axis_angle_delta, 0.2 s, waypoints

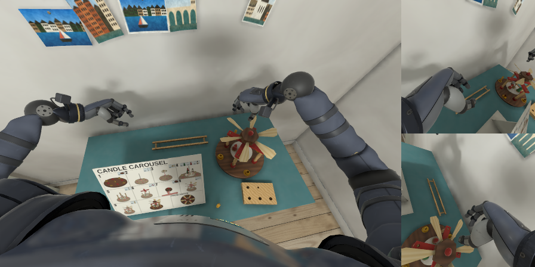R 515 -97 363, 5 -3 -100, 58 81 1, 39, tips 14 16 126, 23 81 128, 5 58 117, -9 40 65, -21 39 60. L 420 342 362, -2 -70 -71, -100 1 1, 15, tips 15 -26 124, 15 -68 125, 6 -43 74, -10 -40 66, -21 -39 60. Base. Camera 118 11 817, 52 8 -85, 15 -99 0

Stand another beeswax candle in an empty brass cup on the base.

right position: 0.0 0.0 0.0; gripper: 6.7; thumb: 0.1 -2.6 -0.2; index: -0.5 2.4 -0.4; middle: 0.2 -1.6 -3.9; little: 0.0 0.0 0.0
left position: 0.0 0.1 0.0; rotation: 0.21 0.08 0.97 0.5; gripper: 1.4; thumb: 0.0 0.0 0.0; index: 0.0 0.1 0.0; middle: 0.0 0.0 0.0; ring: 0.0 0.0 0.0; little: 0.0 0.0 0.0
base: 0.0 0.0 0.1
